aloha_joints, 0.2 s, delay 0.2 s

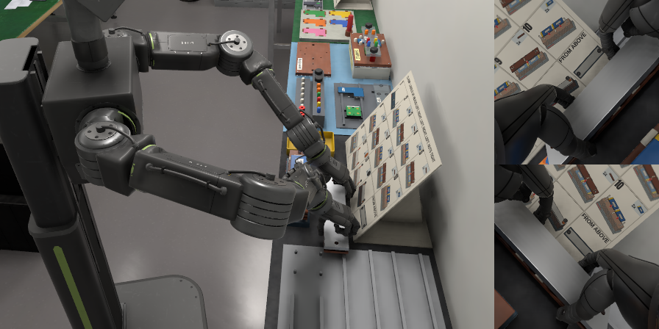R joints 90 39 -122 101 39 -55 98, 560 -178 26, 0 0 -100, 99 -15 0, 57, tips 13 4 105, 20 74 105, 5 74 105, -8 34 55, -18 33 50. L joints 85 8 -116 72 56 -39 63, 599 -51 25, 0 0 -100, -90 44 0, 58, tips 13 -4 105, 20 -75 106, 5 -74 106, -9 -34 55, -18 -33 50. Torso joints 697. Base. Camera 205 -932 899, 14 76 -63, 98 -18 -1
[1.480, 0.138, -2.016, 1.256, 0.982, -0.679, 1.095, 0.72, 0.013, -0.004, 0.105, 0.020, -0.075, 0.106, 0.005, -0.074, 0.106, -0.009, -0.034, 0.055, -0.018, -0.033, 0.050, 1.577, 0.681, -2.135, 1.762, 0.681, -0.958, 1.704, 0.71, 0.013, 0.004, 0.105, 0.020, 0.074, 0.105, 0.005, 0.074, 0.105, -0.008, 0.034, 0.055, -0.018, 0.033, 0.050, 0.697, 0.000, 0.000, 0.000]

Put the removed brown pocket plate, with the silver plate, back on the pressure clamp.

[1.480, 0.138, -2.017, 1.257, 0.982, -0.679, 1.096, 0.48, 0.014, -0.033, 0.100, 0.019, -0.060, 0.105, 0.005, -0.059, 0.103, -0.009, -0.034, 0.053, -0.018, -0.033, 0.048, 1.577, 0.681, -2.135, 1.763, 0.681, -0.958, 1.704, 0.48, 0.015, 0.034, 0.100, 0.019, 0.059, 0.104, 0.005, 0.060, 0.102, -0.008, 0.034, 0.053, -0.018, 0.033, 0.048, 0.697, 0.000, 0.000, 0.000]
